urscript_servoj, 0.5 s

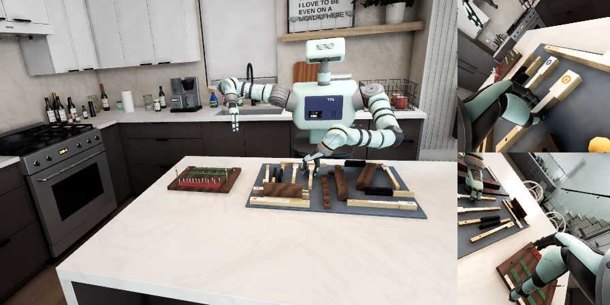R joints 135 119 -118 122 116 -70 33, 408 -392 1121, 0 0 -100, 97 25 0, 81, tips 13 -10 103, 20 89 104, 5 90 105. L joints 66 22 -47 82 103 -85 -7, 487 -53 933, 0 0 -100, 0 100 0, 10, tips 13 -28 105, 21 -50 106, 6 -50 105. Torso joints 261. Base. Camera 1670 -35 1450, -90 -29 -33, -28 96 -8
servoj([2.3507, 2.0817, -2.0523, 2.1314, 2.0239, -1.2208, 0.5710]) # right
rq_move(0) # right
set_thumb([0.013, -0.010, 0.103]) # right
set_index([0.020, 0.089, 0.104]) # right
set_middle([0.005, 0.090, 0.105]) # right
servoj([1.1482, 0.3904, -0.8270, 1.4245, 1.7929, -1.4904, -0.1184]) # left
rq_move(224) # left
set_thumb([0.013, -0.028, 0.105]) # left
set_index([0.021, -0.050, 0.106]) # left
set_middle([0.006, -0.050, 0.105]) # left
set_torso([0.261])
set_base([0.000, 0.000, 0.0000])

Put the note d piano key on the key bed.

set_thumb([0.012, -0.010, 0.103]) # right
set_middle([0.006, 0.090, 0.105]) # right
rq_move(255) # left
set_thumb([0.014, -0.039, 0.101]) # left
set_index([0.019, -0.045, 0.104]) # left
set_middle([0.005, -0.046, 0.103]) # left
